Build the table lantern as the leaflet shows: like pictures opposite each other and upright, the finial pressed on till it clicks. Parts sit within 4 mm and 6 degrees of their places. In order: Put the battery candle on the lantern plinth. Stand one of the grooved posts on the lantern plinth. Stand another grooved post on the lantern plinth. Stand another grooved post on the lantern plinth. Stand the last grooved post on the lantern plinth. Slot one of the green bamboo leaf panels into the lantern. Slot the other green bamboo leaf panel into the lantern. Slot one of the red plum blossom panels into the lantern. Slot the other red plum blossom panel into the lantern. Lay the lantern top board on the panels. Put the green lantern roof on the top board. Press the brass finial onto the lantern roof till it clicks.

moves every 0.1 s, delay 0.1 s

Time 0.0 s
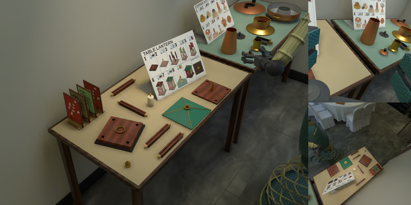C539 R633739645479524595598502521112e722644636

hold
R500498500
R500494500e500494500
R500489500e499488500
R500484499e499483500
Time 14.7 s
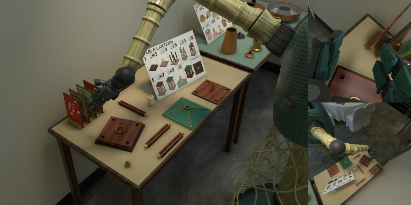C539 R425748550432573511515499599058e523626613

hold
hold
hold
hold
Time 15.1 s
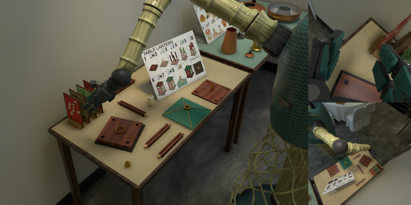C539 R424747548432572510514499599058e522626612

R502501500500500500512
R512503504
R525505509500501500500
R540508512500503499500
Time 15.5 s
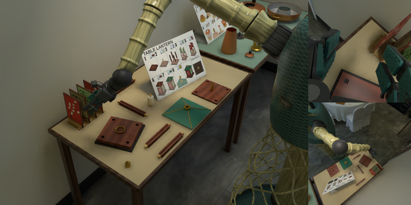C539 R427748550432572510514499599070e523626616

R552511512500506499500
R557512512500508499500
R559513514500509498500
R558513517500510497500e510506519
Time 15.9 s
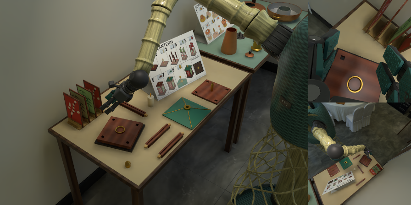C539 R449753555434573516523500597070e529629626

R557512520499511497500e511507519
R556513524499511498500e514509524
R554514528500510498500
R550515534500510497500
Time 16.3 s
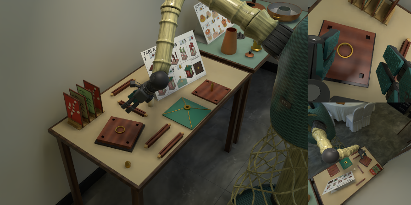C539 R474758565439576524537500593070e535633637

R546516539500511497500
R542517543499511498500
R537518547499510498500e536524541
R530519549500510498500e528506527
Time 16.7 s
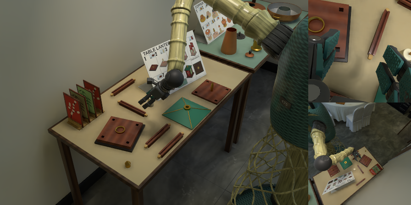C539 R493765582446578531551501586070e549643655

R523519551500509498500e522492515
R514521551500507498500e519489511
R508523550500505499500e514493507
R501522540
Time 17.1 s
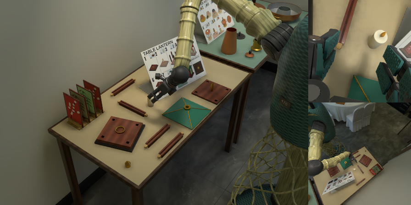C539 R501774603451580536560501580070e558640661

R496519525
R496511512
R499503503
hold
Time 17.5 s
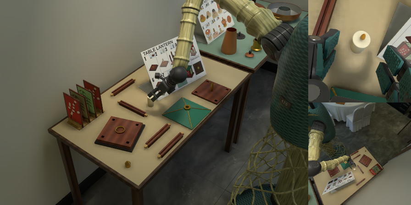C539 R500781613452580537561500579070e558642662

R501499499
R500500500501500500496
R494509504
R489519509
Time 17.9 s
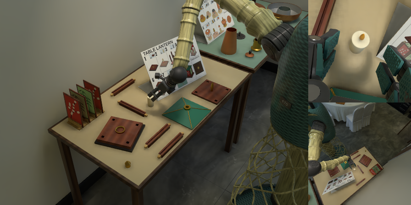C539 R500781613452579537561500579067e558644663

R487525511
R486526510
R488524508500500500500
R492519506
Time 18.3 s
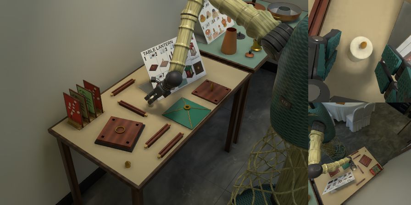C539 R494792618453580538561499579066e561659668

R496510503
R499503501
hold
R500499499500500500460
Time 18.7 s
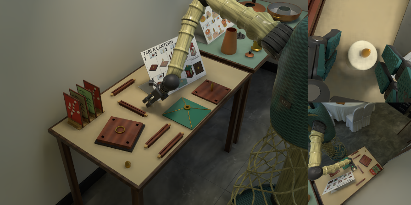C539 R492796620453580537561499579066e563664669

R501499498500500500460
R501499499500500500460
R500499500500500500460
R500500500500500500490
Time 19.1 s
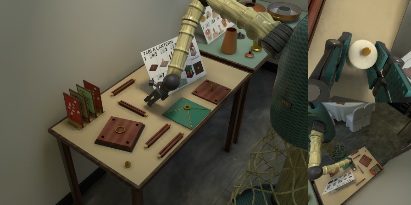C539 R492796619453580537561499579035e563663669

R501500499500500500490
R501499499500500500490
hold
hold
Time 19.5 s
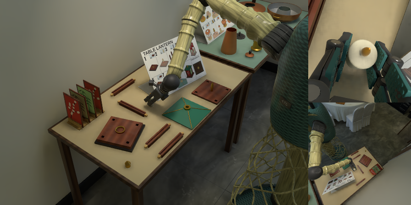C539 R492796619453580537561499579035e563663669

hold
hold
R499489498
R497478495500499500500
R491469482500495500500
